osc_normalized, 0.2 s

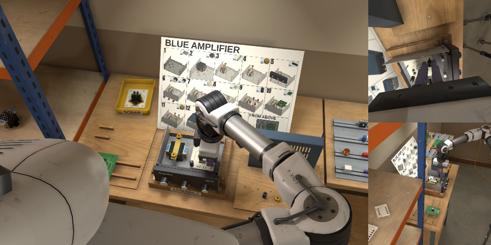R 647 -102 89, 0 0 -100, -100 -1 0, 11. Base. Camera 75 -190 961, 61 17 -77, 21 -98 -4

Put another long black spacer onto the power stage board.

[0.000, -0.001, -0.028, 0.000, 0.000, 0.000, 0.86, 0.000, 0.000, 0.000]
